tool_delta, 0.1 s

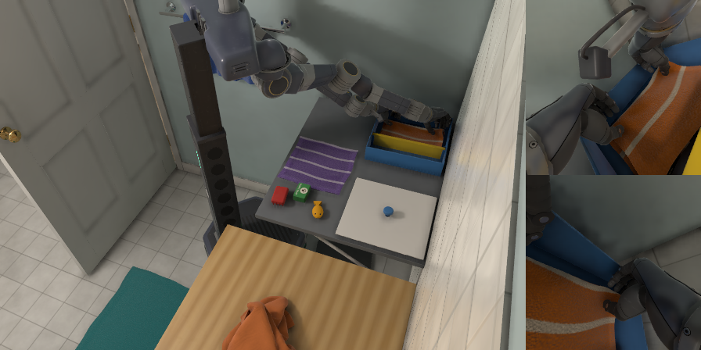R 607 1235 1350, 36 93 -6, 65 -21 74, 24, tips 15 27 124, 21 67 126, 4 66 125, -12 65 122, -28 65 109. L 454 1232 1417, 42 90 11, -76 41 -50, 24, tips 15 -27 125, 21 -66 126, 4 -65 125, -12 -61 120, -30 -84 109. Base. Camera 1275, -5 73 68, 100 7 0

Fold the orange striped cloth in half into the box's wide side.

R500500500500500500502t500499500i500501500m500501500r499503500l501505500 L500502501500500499502t500500500i500499499m500497500r500490501l502517499 B500500500
